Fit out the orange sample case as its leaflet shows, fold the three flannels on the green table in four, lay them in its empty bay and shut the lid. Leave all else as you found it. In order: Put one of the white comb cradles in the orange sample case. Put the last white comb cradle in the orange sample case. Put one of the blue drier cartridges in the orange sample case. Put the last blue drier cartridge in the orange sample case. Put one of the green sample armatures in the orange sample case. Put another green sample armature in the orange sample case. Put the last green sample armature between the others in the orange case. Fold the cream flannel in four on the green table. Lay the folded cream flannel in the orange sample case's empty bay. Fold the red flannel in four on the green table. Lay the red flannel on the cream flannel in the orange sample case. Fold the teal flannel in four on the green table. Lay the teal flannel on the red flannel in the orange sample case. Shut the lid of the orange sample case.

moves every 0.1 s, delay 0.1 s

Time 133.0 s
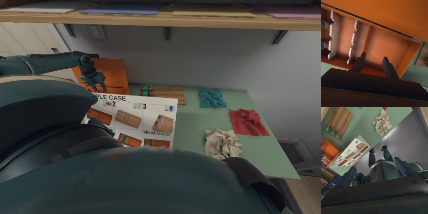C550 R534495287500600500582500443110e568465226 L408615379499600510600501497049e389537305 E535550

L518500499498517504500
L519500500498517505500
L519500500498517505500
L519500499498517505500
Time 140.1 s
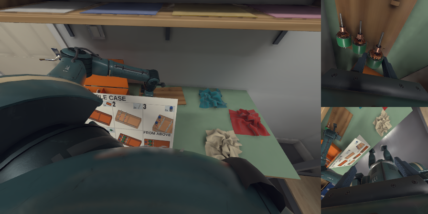C550 R534495287500600500582500443110e569465225 L475631378471593524507527404043e428547339 E535550

L487471494e481486493
L485474495e481487492
L477482497497501500500e480491490
L469492498493502500500
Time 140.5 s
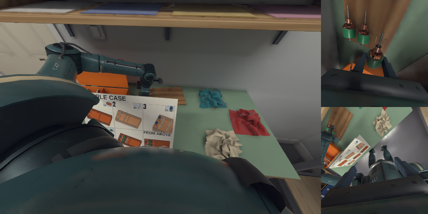C550 R534495287500600500582500443110e569465225 L469620375471593524507527404043e419542335 E535550

L464497499491503501500
L464498499492503501500
L464497499492503500500
L464497499492503500500
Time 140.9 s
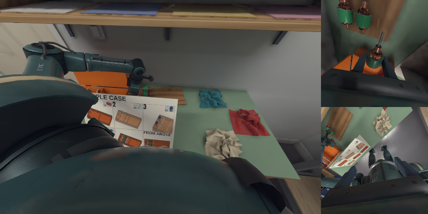C550 R534496287500600500582500443110e569465225 L456619375472595515503517402043e412541330 E535550

L464497499491503501500
L464497498491503501500
L464497499492503501500
L464497499492503500500
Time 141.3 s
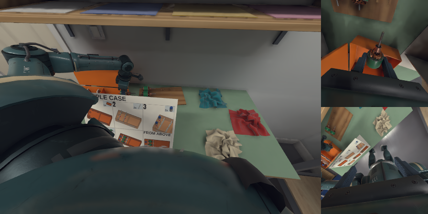C550 R534496287500600500582500443110e569465225 L441618374472596505499505400043e404540325 E535550

L464497498492503500500
L464497498492503500500
L464497498492504501500
L463497498492503501500
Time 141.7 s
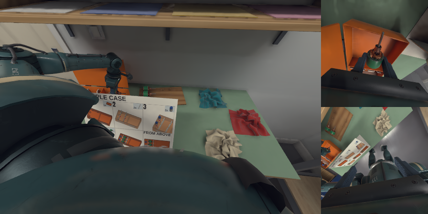C550 R534496287500600500582500443110e569465225 L426617374472596496494494400043e400539320 E535550

L462498496493502501500
L460500494493500501500
L459501492494500501500
L459501492494500500500
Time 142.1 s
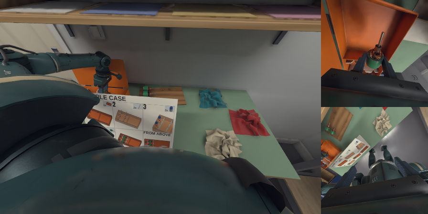C550 R534496287500600500582500443110e569465225 L408617372471594485491482402043e396539316 E535550

L459501491494500500500
L460501492494499501500
L460502491494499501500
L460502492494500501500
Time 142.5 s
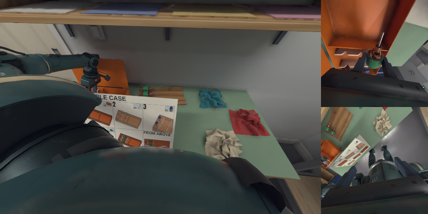C550 R534496287500600500583500443110e569465225 L391618369471593477492473404043e394539314 E535550

L460501492495500501500
L461502492495500501500
L471505495
L482509499498500500500
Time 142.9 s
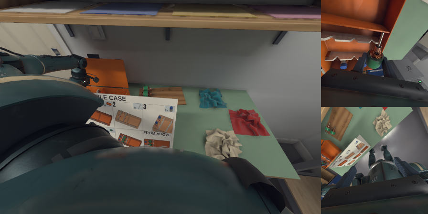C550 R534496287500600500582500443110e569465225 L375620366470590470492466406043e395539314 E535550

L488510502
L490510502
L494506501
hold
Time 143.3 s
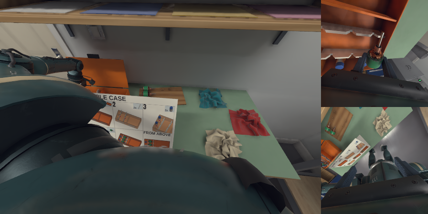C550 R534496287500600500582500443110e569465225 L369624366470590469492465407043e397541317 E535550

hold
hold
hold
L501506500500501499500
L501512500500502499500
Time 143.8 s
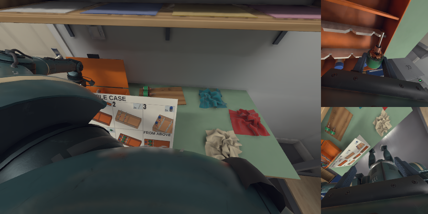C550 R534496287500600500582500443110e569465225 L369624366470590469492466406043e397541317 E535550

L501513500
L500510500
L500507500
L500507500
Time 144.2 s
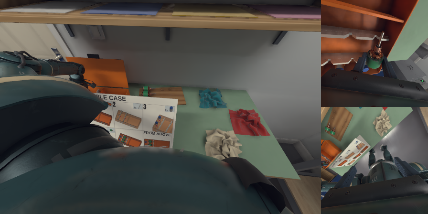C550 R534496287500600500583500443110e569465225 L369629366470591470490466407043e399542319 E535550

L500507500
L500507500
L501507500
L500507500
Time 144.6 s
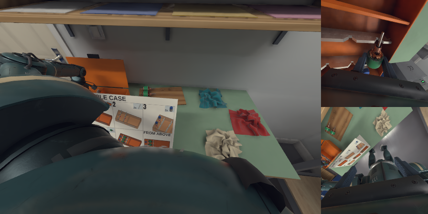C550 R534496287500600500582500443110e569465225 L369633366470590470490466407043e401544321 E535550

L500504500
hold
L501499500
hold
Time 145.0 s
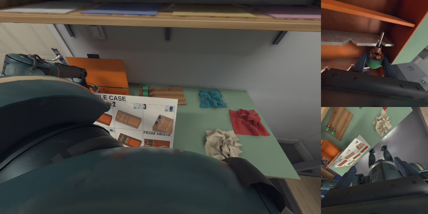C550 R534496287500600500583500443110e569465225 L369635366470590470490466407043e401545321 E535550

hold
L500500500
L500501500
L500502500
L500503500
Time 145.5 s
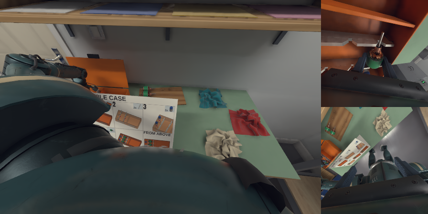C550 R534496287500600500582500443110e569465225 L370635366470591470490466407043e402545322 E535550

L500503500
L500502500
hold
hold
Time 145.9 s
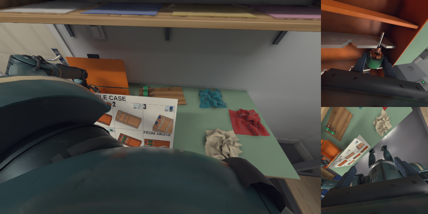C550 R534496287500600500582500443110e569465225 L369637366470590470491466407043e402546322 E535550

hold
L500501500500500499510
L500501500500500499504
hold
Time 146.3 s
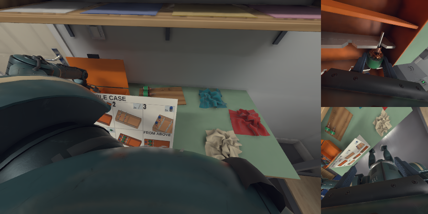C550 R534496287500600500583500443110e569465225 L369637367470591470490466406051e402546322 E535550

L500500499500500500500
hold
hold
hold
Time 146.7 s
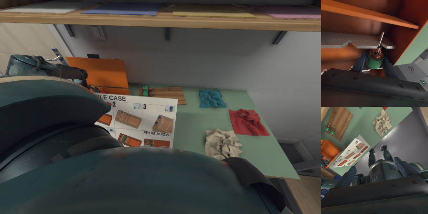C550 R534496287500600500582500443110e569465225 L369637366470591470490466407047e402546322 E535550

hold
L502495501
L503491503
L503489504
L503489504
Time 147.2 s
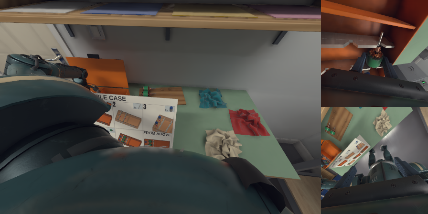C550 R534496287500600500582500443110e569465225 L370634367470591470490466407047e401545322 E535550

L504485504
L504482503
L503480503
L503482503
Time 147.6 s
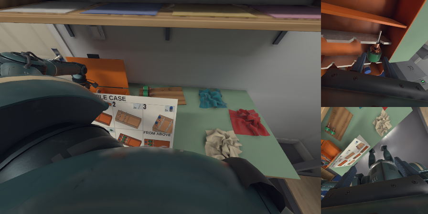C550 R534496287500600500582500443110e569465225 L372628368470591470490466407047e399542320 E535550

L502488502
hold
hold
hold
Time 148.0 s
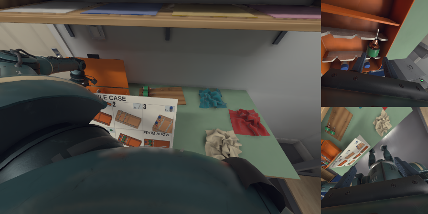C550 R534496287500600500583500443110e569465225 L372624369470591470490466407047e399541319 E535550

hold
L509492503504500500500
L517483505508499500503
L522478506510499500500
L523480506509499500500
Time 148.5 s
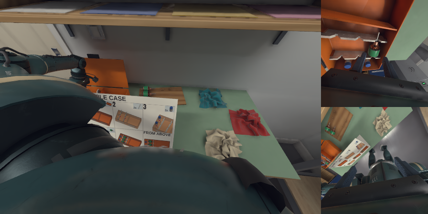C550 R534496287500600500582500443110e569465226 L378618371471593478491474404050e394539314 E535550

L527487506508499500500
L531495506507499500500
L534499506506498500500
L534499506506498499500
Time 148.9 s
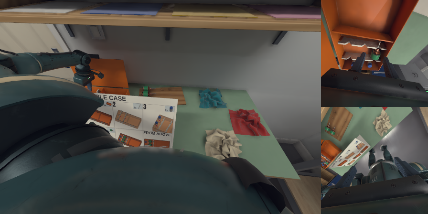C550 R534496287500600500582500443110e569465225 L391615373471595487493485401050e393537311 E535550

L534499506506498499500
L533499506506498500500
L535500506506498500500
L535500505505499499500
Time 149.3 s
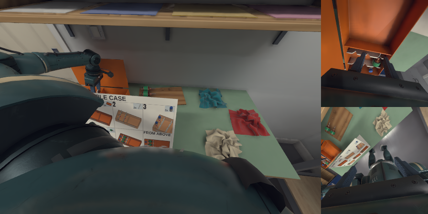C550 R534496287500600500583500443110e569465225 L405615375472596495496493400050e394538313 E535550

L534499505505499499500
L534499506506498500500
L535500507506498500500
L536501506506497500500
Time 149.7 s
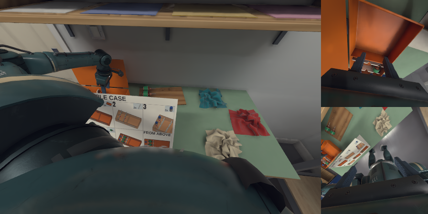C550 R534496287500600500583500443110e569465225 L420614378472596502498501400050e397539317 E535550

L536501506506497500500
L537501506506497500500
L536501507506497500500
L537502507506497500500e516501517
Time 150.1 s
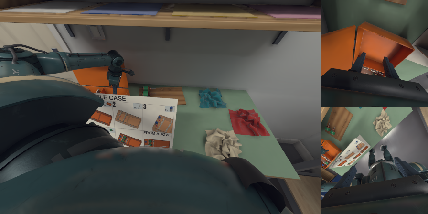C550 R534496287500600500583500443110e569465225 L435615380472596509503510401050e402541322 E535550

L537502506506498500500
L537500507506498500500
L537501506506497500500
L536502507506497500500
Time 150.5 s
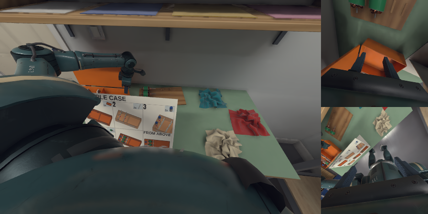C550 R534496287500600500582500443110e569465225 L450615383471594516506518402050e410542330 E535550

L535509507505498500500
L535515509505500500500
L534519510505500500500
L534519510505500500500
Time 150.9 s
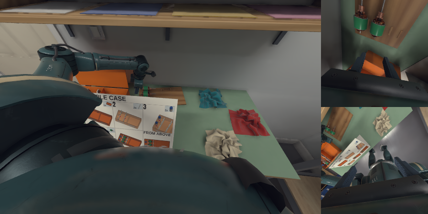C550 R534496287500600500582500443110e569465225 L464620386470593522508525404050e421545336 E535550

L534519509505500500500e531507513
L532517509504501500500e530506511
L522510506503501500500e521506507
L508504502
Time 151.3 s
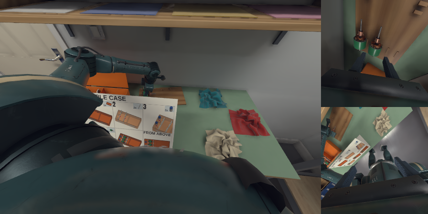C550 R534496287500600500582500443110e569465225 L476627390470592527507530405050e431548340 E535550

hold
hold
L498506503498500499497
L496512505497500499500
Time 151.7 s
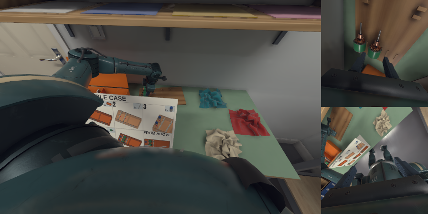C550 R534495287500600500583500443110e569465226 L477628390470592526508530405048e433549341 E535550

L496513505497500500500
L497510503
L497508502
L497508502
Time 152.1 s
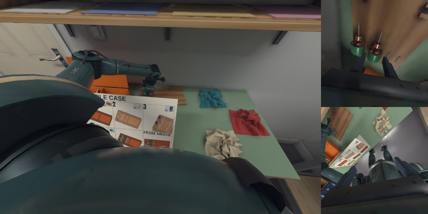C550 R534496287500600500583500443110e569465225 L475632392470592524508527404047e435551341 E535550

L497508502
L498508502
L498508502
L498508502
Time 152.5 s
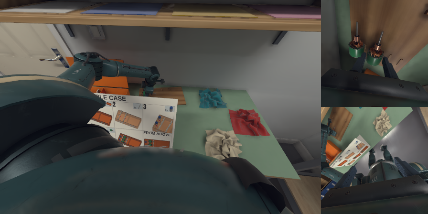C550 R534496287500600500583500443110e569465225 L474636393470592524508527404047e435552341 E535550

hold
L499502501
hold
hold
L500500499500500500460
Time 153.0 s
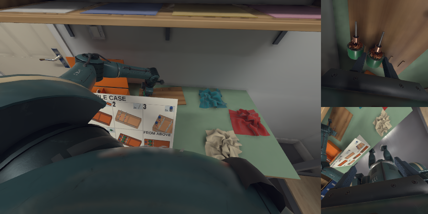C550 R534495287500600500582500443110e569465225 L474637394470592524508528404047e436553341 E535550

L500500500500500500460
L500500500500500500460
L500500500500500500490
L500500500500500500490
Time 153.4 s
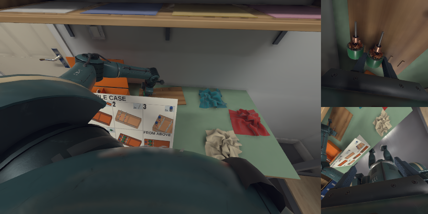C550 R534495287500600500582500443110e569465225 L474637393470592524508527404043e436553341 E535550

L500500500500500500490
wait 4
L500497500
L500494500
L500492500
L500490499
L500482497
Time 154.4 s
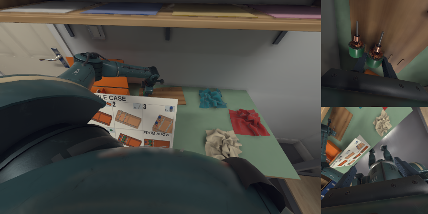C550 R534495287500600500582500443110e569465225 L474635393470592524508527404043e434552340 E535550

L499475496
L495472492
L490474488
L487475487
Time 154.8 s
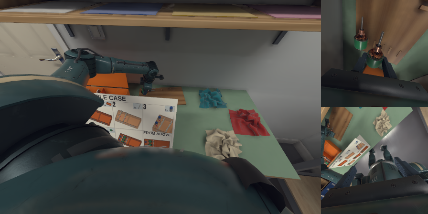C550 R534496287500600500582500443110e569465225 L472624390471592524507528404043e428548339 E535550

L485477487
L479484488501501500500
L471491490
L466495491502501501500
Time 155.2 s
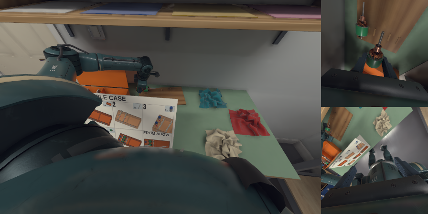C550 R534496287500600500583500443110e569465225 L463618385471592525507528404043e417544334 E535550

L466496491502501501500
L467497490501502500500
L467496491501502500500
L467497496502502500500
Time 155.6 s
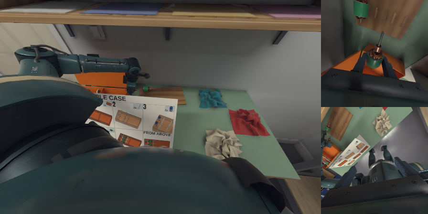C550 R534496287500600500582500443110e569465225 L451617381471592528505530405043e409542328 E535550

L467497502503502501500
L467497505503502501500
L467497505503503500500
L467498505503503500500
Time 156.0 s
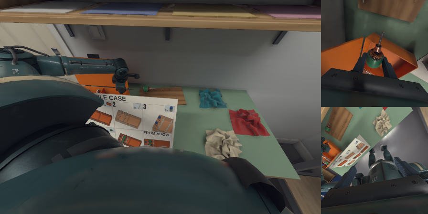C550 R534496287500600500582500443110e569465225 L436616382472590533501534406043e398540318 E535550

L466498505503503500500
L467497505503503500500
L466497504503503501500
L467497504503503501500
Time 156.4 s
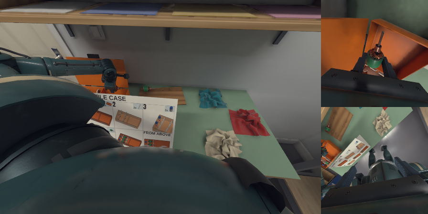C550 R534495287500600500582500443110e569465225 L422615384474589538497538408043e392537310 E535550

L466498504502502500500e489498483
L466499506502502500500e490499485
L466501506502501500500e492500488
L466502506502501500500
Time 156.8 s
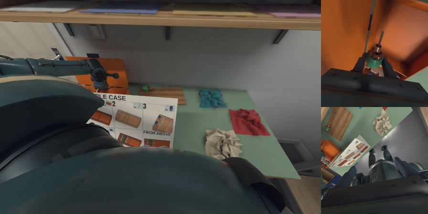C550 R534495287500600500583500444110e568465225 L409615387475588541494541409043e389536305 E535550

L465502505
L464502506501501500500
L465502506
L466502506502501500500
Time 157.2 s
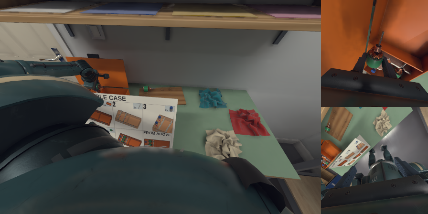C550 R534495287500600500582500443110e569465225 L393617390476587543493543410043e387535302 E535550

L466502506
L465502505502501500500
L468503506
L475506505
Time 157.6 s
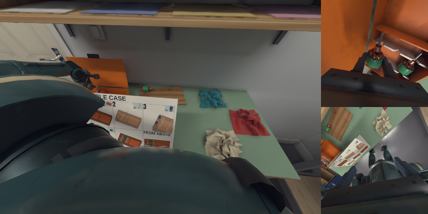C550 R534495287500600500582500443110e569465225 L378618392476586546492545411043e387535302 E535550

L485510505
L489512504
L490512504
L493507502
